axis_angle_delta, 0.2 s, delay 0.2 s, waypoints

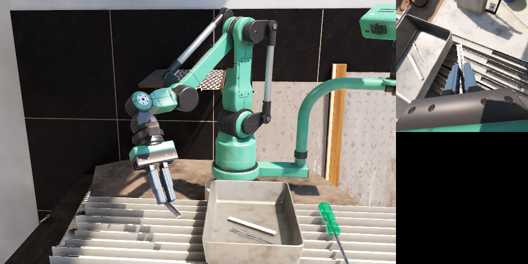R 266 -121 1054, 51 35 -78, 56 -83 1, 8. Camera 916 1 1378, -95 -9 -30, -9 100 -1

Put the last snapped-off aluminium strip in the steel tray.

position: 1.3 7.7 0.0; rotation: 0.01 0.01 1.00 17.3; gripper: 0.0
